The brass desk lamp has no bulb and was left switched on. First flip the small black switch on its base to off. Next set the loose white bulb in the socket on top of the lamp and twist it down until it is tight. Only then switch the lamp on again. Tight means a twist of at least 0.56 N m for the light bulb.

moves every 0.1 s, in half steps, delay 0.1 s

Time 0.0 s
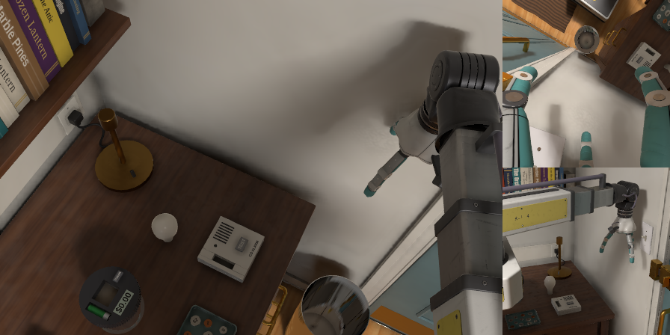C560 R578685360500600499410500544142t500418647i571541647m429541647e575624336

hold
Rt500508503i497498502m503498502
Rt500537510i482491507m517490507
Rt500569507i462482510m536479510
Rt500590489i451476507m546472507
Rt500577476i457479502m542475502
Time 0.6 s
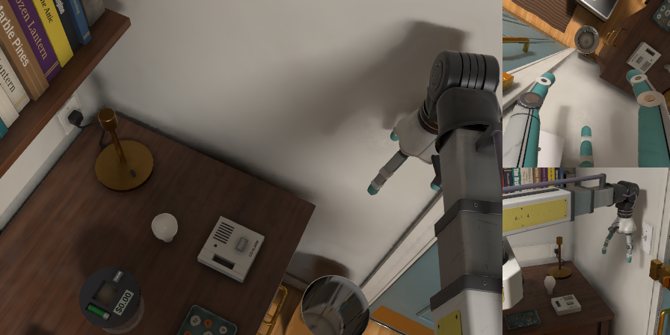C560 R578685360500600499410500544080t500468657i548530655m451528655e575624336

Rt500545479m526485499
Ri493497499m506496500
Rt500506496i498499499m502499499
Rt500494504i497496492m505498491
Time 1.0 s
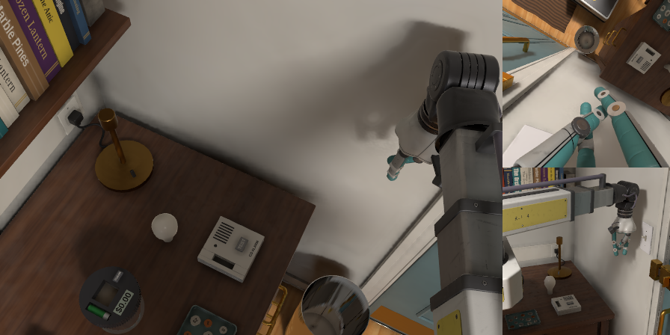C560 R578685360500600499410500544032t500529634i516514656m481510656e575624336

Rt500480512i496494475m507497474
Rt500473513i501496458m501500458
Rt500481507i506501463m495503465
Rt500482507i504504475m496505476
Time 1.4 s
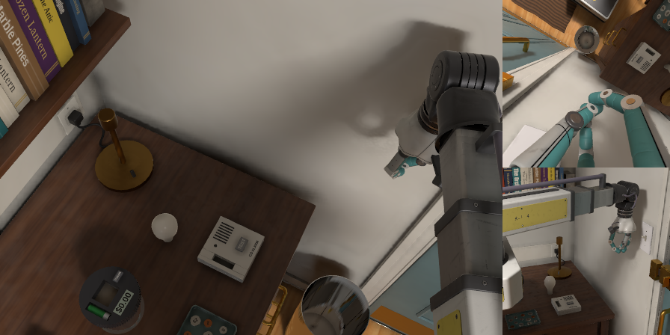C560 R578685360500600499410500544014t500515641i514506627m486505626e575624336

Ri503503493m497503493
Rt500496501i502501497m498502497
Rm499501497
R488500503501496502500
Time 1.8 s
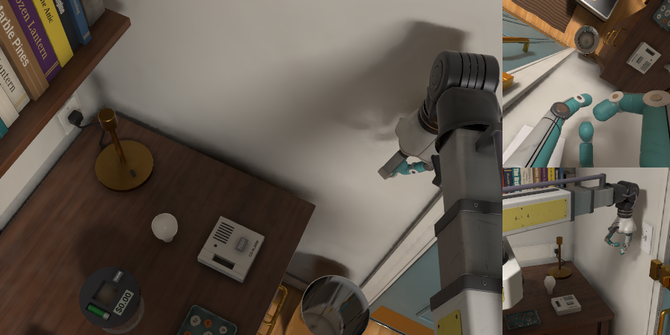C560 R578685360500600499410500544009t500501647i516509610m484509611e575624336

R470500509504488502500
R447500514509478503500
R424498520513468505500
R406496525517460508500
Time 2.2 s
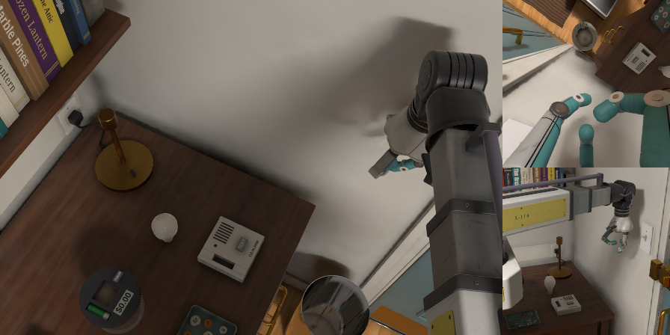C560 R569685362498600504406497533009t500500647i516509609m484510608e567624335

R395496528517456508500
R394494529519456506500
R392492530521456505500
R394490529522456504500
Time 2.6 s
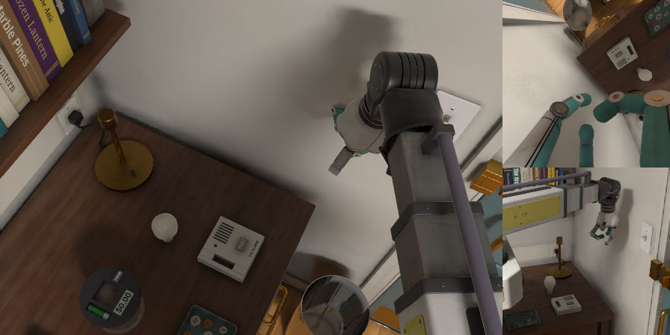C560 R549684368491599514401490504009t500500647i516509609m484510608e556624335

R394490529523458501500
R394488529524458500500
R392486530524458500500
R394484529525458498500
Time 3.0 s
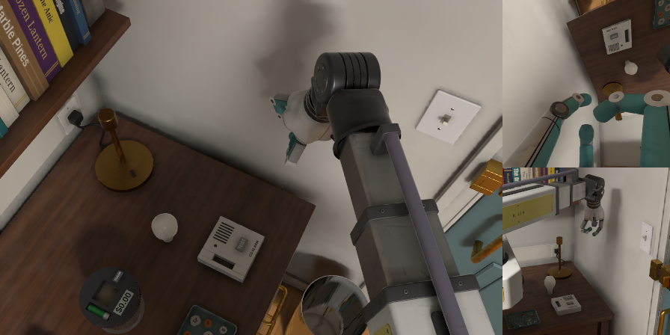C560 R523682375482594528406492466009t500500647i516509609m484510608e536624334

R394484529527460496500
R394482529527460496500
R394482529528460495500
R395480528529462493500
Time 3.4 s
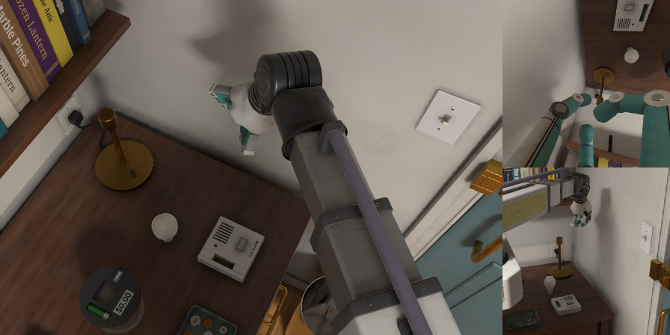C560 R499678382475589539421504439009t500500647i516509609m484510608e520624335

R395478528529462493500
R394476529528464491500
R395476528529464490500
R398476528531466489500
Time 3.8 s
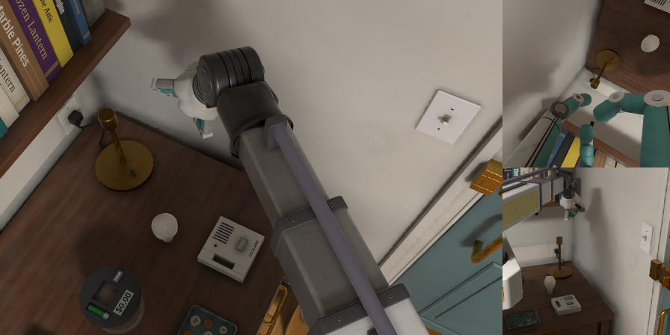C560 R476673389469581549442524423009t500500647i516509609m484510608e503623336

R403476528529468490500
R418480522525474490500
R442484515519482492500
R461488510514488495500
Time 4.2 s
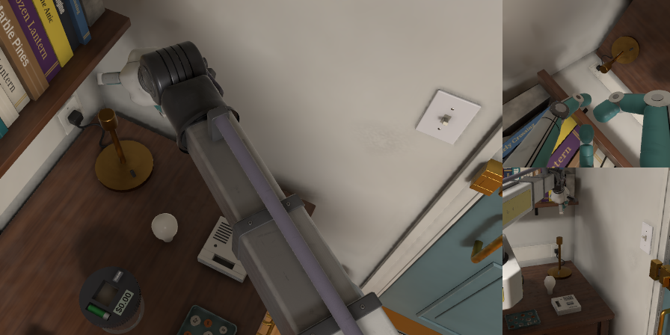C560 R456669394464574557462544419009t500500647i516509609m484510608e490624338

R471490507511490498500
R483494504
R494498502
R500498500500500500500
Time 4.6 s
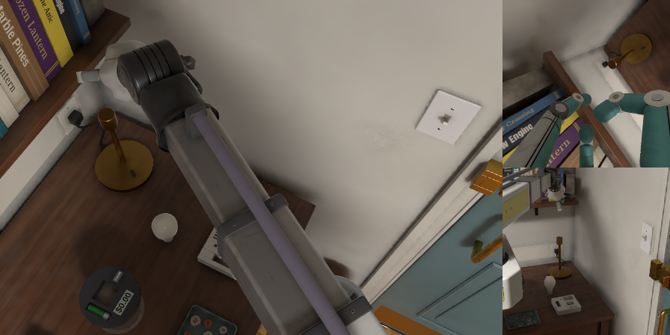C560 R451667396462571559468550420009t500500647i516509609m484510608e487624338

hold
R500500500
R500502500
R500506500e500506500
R500514500e502514499
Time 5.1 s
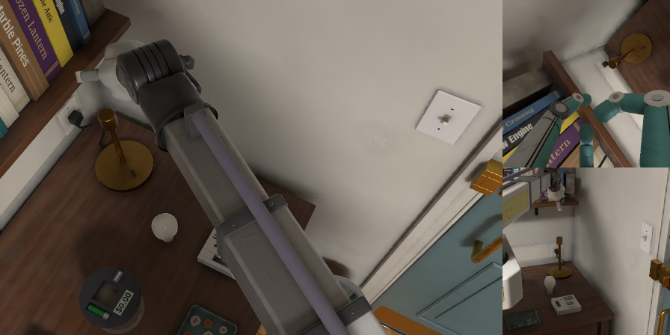C560 R451668396462571559468550419009t500500647i516509609m484510608e487624338

R502520499e502522499
R502526499e502528499
R500532500e500534500
R500540500e498538501
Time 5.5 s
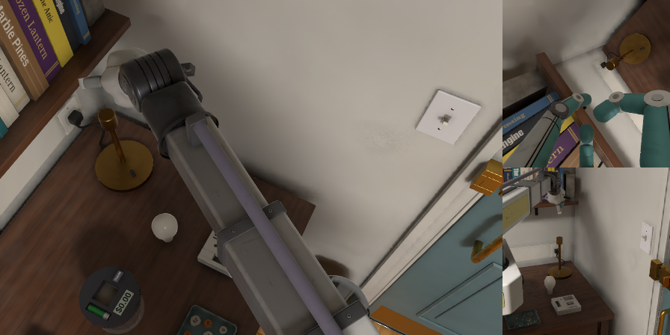C560 R451672396462571559468550420009t500500647i516509609m484510608e487628338

R500546500e498542501
R500550500e498544504
R500554500e496544505
R500556500e496544505
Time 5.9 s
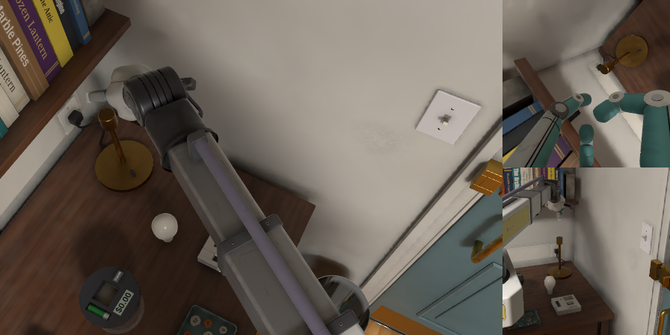C560 R451682396462571559468549419009t500500647i516509609m484510608e487637338

R500554500e498544504
R500552500e498544501
R500550500e500544500
R500548500e500544500
